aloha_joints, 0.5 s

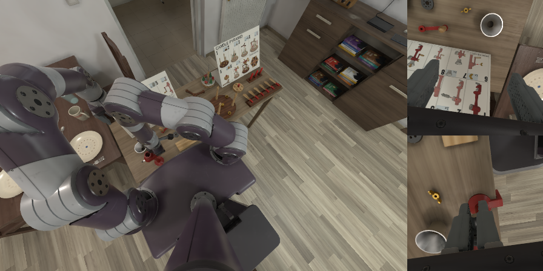R joints -46 46 18 109 3 7 -46, 295 58 148, 0 1 -100, -100 0 0, 12. L joints -10 21 19 91 0 49 10, 467 120 359, 0 0 -100, 0 100 0, 94. Torso joints 844. Base. Camera -12 -30 913, 30 -20 -93, -56 -83 0
[-0.171, 0.369, 0.324, 1.595, -0.001, 0.854, 0.171, 1.00, -0.807, 0.798, 0.317, 1.907, 0.045, 0.115, -0.809, 0.12, 0.844, 0.000, 0.000, 0.000]

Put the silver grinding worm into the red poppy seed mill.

[-0.170, 0.370, 0.324, 1.595, -0.001, 0.854, 0.171, 1.00, -0.811, 0.803, 0.313, 1.907, -0.023, 0.114, -0.728, 0.31, 0.844, 0.000, 0.000, 0.000]
